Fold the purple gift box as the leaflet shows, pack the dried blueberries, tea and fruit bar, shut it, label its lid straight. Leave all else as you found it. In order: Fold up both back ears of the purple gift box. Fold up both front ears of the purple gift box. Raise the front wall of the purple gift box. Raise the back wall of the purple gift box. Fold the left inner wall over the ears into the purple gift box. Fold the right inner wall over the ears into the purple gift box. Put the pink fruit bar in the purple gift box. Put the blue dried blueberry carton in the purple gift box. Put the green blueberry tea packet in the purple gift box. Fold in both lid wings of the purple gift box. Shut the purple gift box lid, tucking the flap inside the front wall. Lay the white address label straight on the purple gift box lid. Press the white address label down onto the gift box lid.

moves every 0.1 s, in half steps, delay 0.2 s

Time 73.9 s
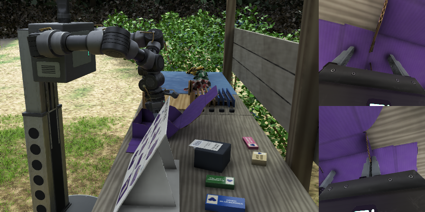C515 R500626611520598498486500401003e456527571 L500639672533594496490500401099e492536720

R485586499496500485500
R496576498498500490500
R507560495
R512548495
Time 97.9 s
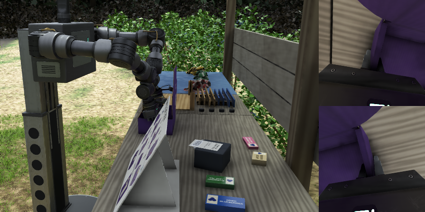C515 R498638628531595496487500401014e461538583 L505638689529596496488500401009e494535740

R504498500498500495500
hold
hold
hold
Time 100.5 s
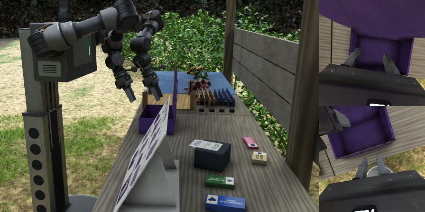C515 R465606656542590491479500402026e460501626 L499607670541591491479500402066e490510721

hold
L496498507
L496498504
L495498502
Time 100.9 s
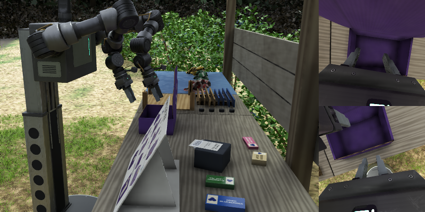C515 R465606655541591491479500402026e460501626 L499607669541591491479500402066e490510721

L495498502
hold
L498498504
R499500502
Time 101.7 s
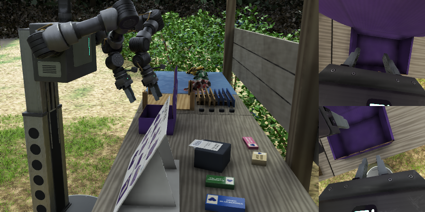C515 R465606655541591491479500402026e460501626 L498606671541591491479500402066e490509722

B496500472
B495500462
L498500495500502500500 B494500453
R497500496 B493500445
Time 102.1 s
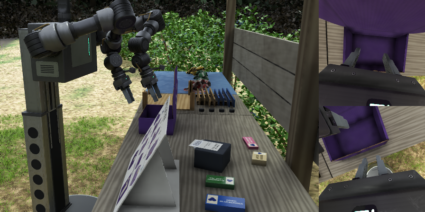C515 R463606651541591489474500403026e457501622 L496606665541591489475500403066e491509717

B491500436
L498498499 B491501430
L496498498 B491501426
B490501423
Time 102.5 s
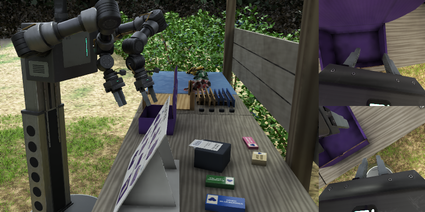C515 R454606636539591483459500409026e443501609 L489606645538591482459500409066e492509697

R499500497 B490501423
B490501422
B490501421
B490501425
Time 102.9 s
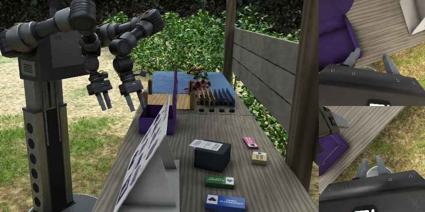C515 R435606617533591473437500422026e421501595 L471606617533591473437500423066e488509670

B491501430
B492501435
B493501443
B494501451
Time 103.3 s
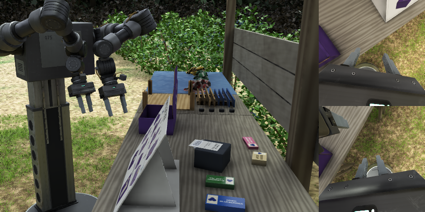C515 R415606605526591467421500438026e396501587 L450606597526591467421500439066e479509644

B495500459
R501500503 L502500501 B496500470
R504500502 B498500480
L504500502
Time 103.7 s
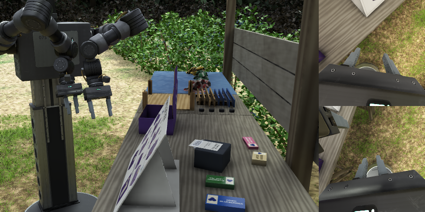C515 R403606601522591464414500449026e379501585 L437606588522591464414500449066e469509629

B505500496
R502500501 L504500502 B515500495
B527500490
B538500484
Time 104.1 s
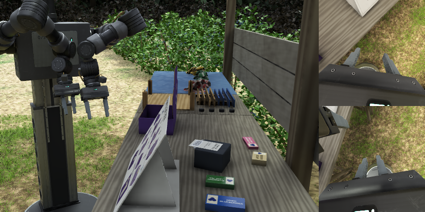C515 R400606599521590463412500452026e375501584 L434606585520591463412500452066e468509625

B548499480
B556499479
B561499479
L498500499 B565498478
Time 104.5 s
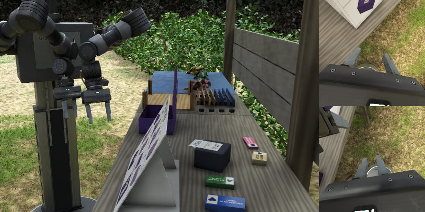C515 R405606582519590462411500455026e379501571 L438606567519591462410500456066e473509609

B567498477
L499502497 B565498479
B563498480
B559498482
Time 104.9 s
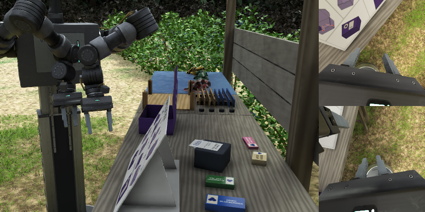C515 R412606554517591461408500461026e384501545 L443606537516591461408500461066e480509577

B552499486
B542499488
B532499490
B522499494
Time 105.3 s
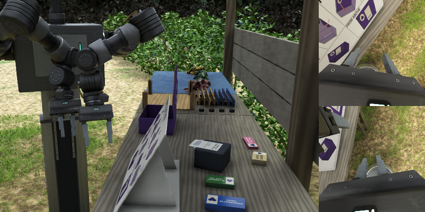C515 R416607529515591461406500465026e388501521 L446607510514591461406500466066e485509548

B511499499
hold
hold
hold
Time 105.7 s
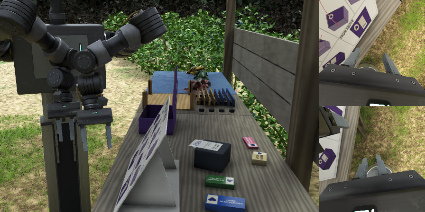C515 R416607521514591460406500467026e389501511 L447606502514591460405500468066e487509536

hold
hold
hold
hold
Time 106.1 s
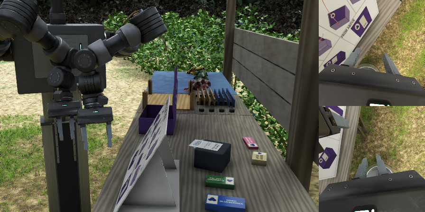C515 R416606522514591460406500467026e389501511 L447606503514591460405500467066e487509536

L501498503
hold
L502498501 B500500500
L518466514500504500500
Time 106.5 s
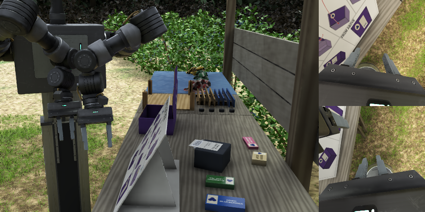C515 R416606522514591460406500467026e389501511 L447606503514591460405500467066e487509536

L541422530502508501500
L559400543502508501500
L567402550501508503500
L575410551503508504500e593436596
